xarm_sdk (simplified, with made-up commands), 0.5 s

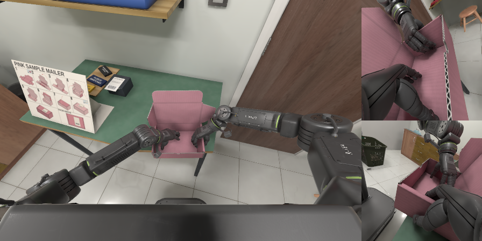R 400 -96 802, -33 0 -95, -3 100 1, 18, tips 15 27 103, 18 57 105, 4 58 105, -10 59 102, -22 57 92. L 414 53 792, 1 -1 -100, -59 81 -1, 81, tips 12 8 103, 18 -88 105, 3 -92 104, -11 -90 102, -24 -88 86. Base. Head 0 56. Camera 117 1 1439, 56 0 -83, 0 -100 0
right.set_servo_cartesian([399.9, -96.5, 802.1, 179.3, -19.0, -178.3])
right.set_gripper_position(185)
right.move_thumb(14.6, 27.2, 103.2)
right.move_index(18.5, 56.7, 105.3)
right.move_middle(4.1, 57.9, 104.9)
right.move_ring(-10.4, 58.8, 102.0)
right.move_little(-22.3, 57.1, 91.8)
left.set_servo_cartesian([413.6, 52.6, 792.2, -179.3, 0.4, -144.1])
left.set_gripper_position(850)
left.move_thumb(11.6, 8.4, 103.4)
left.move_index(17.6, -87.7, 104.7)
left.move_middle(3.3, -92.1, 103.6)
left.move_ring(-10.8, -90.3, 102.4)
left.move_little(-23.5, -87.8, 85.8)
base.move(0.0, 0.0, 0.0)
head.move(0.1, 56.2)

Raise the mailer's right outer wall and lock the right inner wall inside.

right.set_servo_cartesian([399.2, -100.1, 803.2, 180.3, -19.9, -178.8])
right.set_gripper_position(24)
right.move_thumb(16.6, 54.8, 90.2)
right.move_index(17.3, 36.9, 98.5)
right.move_middle(4.0, 47.5, 101.9)
right.move_ring(-10.4, 54.8, 101.0)
right.move_little(-23.1, 54.5, 91.9)
left.set_servo_cartesian([413.2, 56.1, 780.5, -179.8, 0.1, -143.9])
left.move_thumb(12.4, 9.0, 103.8)
left.move_index(17.7, -87.8, 104.6)
left.move_middle(3.0, -89.1, 105.1)
left.move_ring(-10.7, -89.7, 102.3)
left.move_little(-23.8, -87.5, 85.5)
